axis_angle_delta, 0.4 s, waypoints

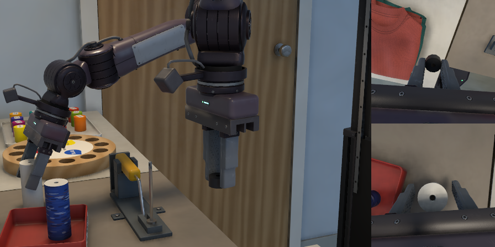R 653 -236 69, 42 -1 -91, -3 -100 0, 64. L 497 195 173, 0 0 -100, -1 -100 0, 26. Base. Camera 913 781 428, -51 -83 -24, -85 53 -1

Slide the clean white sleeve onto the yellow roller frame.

right position: 0.0 0.0 0.0; rotation: 0.36 -0.90 0.24 0.1; gripper: 3.5
left position: 0.0 0.0 0.0; gripper: 0.0
base: 0.0 0.0 0.0
